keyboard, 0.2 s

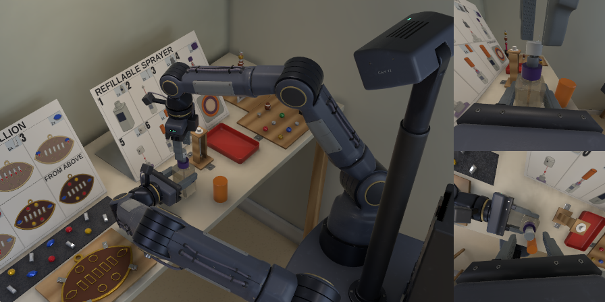R -119 1045 1155, 1 100 -1, 25 0 97, 56. L -116 1143 1161, 64 14 76, 76 0 -65, 49. Base. Camera 1214, 0 67 74, 100 0 0

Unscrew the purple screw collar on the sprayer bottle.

R> a1 f27 e5 x9 L> x9
